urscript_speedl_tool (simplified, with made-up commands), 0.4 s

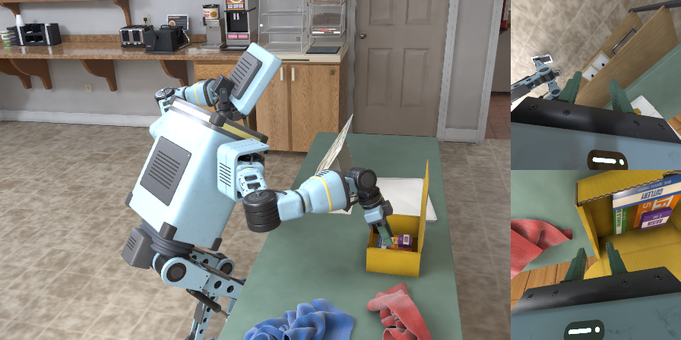R 361 828 1338, 42 90 -11, 28 -2 96, 36. L -102 792 2236, 22 98 3, 94 -22 25, 50. Base. Camera 952, -2 40 92, 100 5 0

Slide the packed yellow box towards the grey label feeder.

right: speedl(in_tool([-0.031, 0.191, 0.017, -0.06, -0.01, -0.18]), a=5)
right: rq_move(171)
left: speedl(in_tool([0.000, 0.000, 0.000, 0.00, 0.00, 0.00]), a=5)
left: rq_move(140)
set_base([-0.053, -0.034, -0.176])
